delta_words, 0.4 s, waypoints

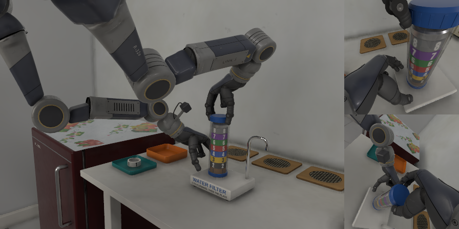R 144 173 826, 0 100 0, -53 0 85, 52, tips 16 12 124, 24 79 125, 6 80 125, -10 41 57, -22 41 51. L 115 328 856, 36 84 -40, -73 -1 -68, 72, tips 15 -3 124, 24 -90 125, 6 -91 125, -10 -40 66, -21 -39 60. Base. Camera 388, 0 19 98, 100 -1 0

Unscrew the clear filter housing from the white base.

R right 1 ccw 23 close 1t500498500i500501500m500501500r500500500l501500500 L right 0 tipaway 0 open 1t500500500i500500500m500499500r500500500l500500500 B500500500
